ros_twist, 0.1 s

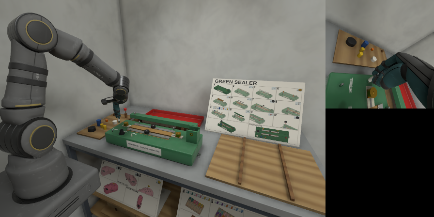R 461 54 123, 7 7 -100, 62 78 10, 2, tips 12 31 104, 20 45 106, 5 44 104. Base. Camera -125 -499 437, 84 43 -34, 44 -90 -3

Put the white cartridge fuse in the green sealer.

twist: {linear: {x: -0.119, y: -0.126, z: 0.008}, angular: {x: -0.03, y: 0.00, z: 0.23}}
gripper: {position: 0.000}
thumb: {thumb_x: 0.000, thumb_y: 0.000, thumb_z: 0.000}
index: {index_x: -0.003, index_y: -0.012, index_z: -0.007}
middle: {middle_x: 0.000, middle_y: 0.000, middle_z: 0.000}
cmd_vel: {linear: {x: 0.000, y: 0.000}, angular: {z: 0.00}}
